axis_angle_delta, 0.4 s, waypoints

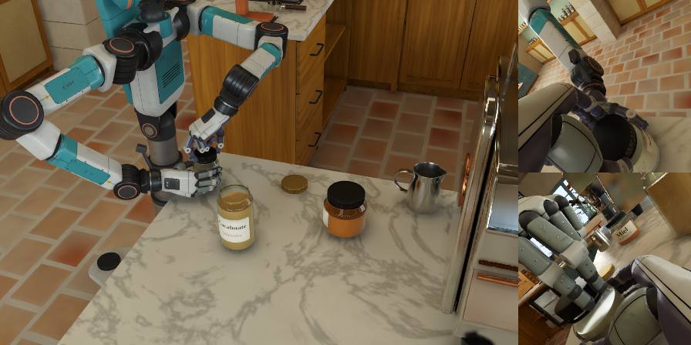R 299 -265 54, 34 93 -16, 94 -34 0, 64, tips 15 6 123, 21 85 123, 5 84 123, -12 85 120, -27 82 106. L 298 -267 100, 0 0 -100, 76 65 0, 54, tips 22 -13 122, 22 -84 123, 3 -80 123, -8 -28 65, -17 -31 56. Camera 877 -1378 909, -29 76 -58, 94 34 -4

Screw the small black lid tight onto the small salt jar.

right position: 0.0 -0.1 -0.1; rotation: 0.16 0.16 0.97 0.9; gripper: 4.9; thumb: -0.1 3.2 -0.7; index: -0.1 -1.9 -0.1; middle: 0.0 -0.9 -0.1; ring: 0.0 -0.3 0.0; little: 0.0 -0.1 0.1
left position: -0.2 0.1 0.4; rotation: 0.15 0.12 -0.98 1.1; gripper: 5.9; thumb: -0.1 0.3 0.0; index: 0.0 -0.4 0.0; middle: 0.0 -0.4 0.0; ring: 0.0 0.0 0.0; little: 0.0 0.0 0.1
